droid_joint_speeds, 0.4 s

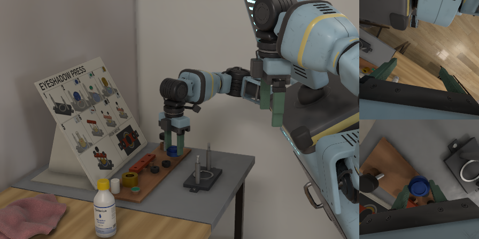R joints 126 66 -90 110 95 -95 7, 472 -351 59, 0 0 -100, -61 79 0, 51. L joints 18 134 65 110 -30 107 -119, 284 231 370, 0 0 -100, 0 100 0, 110. Torso joints 371. Base. Camera 519 1249 693, -4 -95 -31, -100 4 -1

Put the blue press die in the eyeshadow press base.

[0.17, -0.17, 0.04, 0.56, 0.21, -0.05, 0.05, 0.61, 0.01, 0.00, -0.01, -0.01, 0.00, 0.00, -0.01, 0.00, -0.002, 0.000, 0.000, 0.000]
